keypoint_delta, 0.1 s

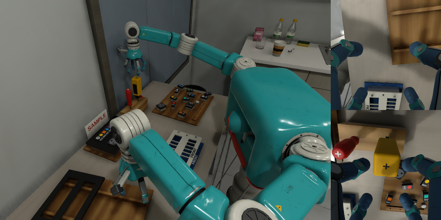R -162 487 1036, 0 100 0, 90 0 43, 55, tips 0 -34 124, 35 0 123, 0 34 123, -35 0 123. L -75 510 342, 1 100 1, -91 1 -41, 76, tips 0 45 123, 44 0 123, 0 -45 123, -44 0 123. Base. Camera 757, 0 59 81, 100 0 0

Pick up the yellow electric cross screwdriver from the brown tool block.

R498506501518499482482499517t500500500i500500500m500500500r500500500 L500500500495501498503500502t500499500i500500500m500500500r500500500 B500500500
